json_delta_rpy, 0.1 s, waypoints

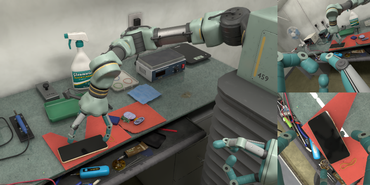R 555 -334 87, 34 -8 -94, -87 -42 -28, 121, tips 0 -68 147, 59 34 147, -59 34 147. L 396 71 270, 44 -90 -7, -90 -44 4, 9, tips 0 0 147, 16 -10 108, -16 -9 108. Camera 785 351 705, -45 -70 -55, -84 54 0

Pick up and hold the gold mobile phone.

{"right": {"position": {"x": 1.2, "y": 1.1, "z": -37.8}, "rotation": {"roll": 3.2, "pitch": 14.3, "yaw": 0.4}, "thumb": {"thumb_x": 0.0, "thumb_y": -0.8, "thumb_z": -0.1}, "index": {"index_x": 1.0, "index_y": 1.0, "index_z": 0.0}, "middle": {"middle_x": -1.0, "middle_y": 1.0, "middle_z": 0.0}}, "left": {"position": {"x": 0.3, "y": -0.3, "z": 0.1}, "grip": 0.07, "thumb": {"thumb_x": 0.0, "thumb_y": 0.2, "thumb_z": 0.1}, "index": {"index_x": 0.0, "index_y": -0.1, "index_z": 0.2}, "middle": {"middle_x": -0.1, "middle_y": -0.3, "middle_z": 0.3}}}
